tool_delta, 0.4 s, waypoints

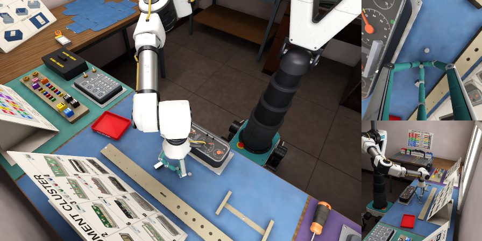R -11 672 312, 0 100 0, -61 0 -79, 9, tips 0 -12 198, 8 4 199, -9 5 199. Base. Camera 684, 0 79 62, 100 0 0

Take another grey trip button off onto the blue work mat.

R500499500500500500505t500497500i503501500m498502500 B500500500
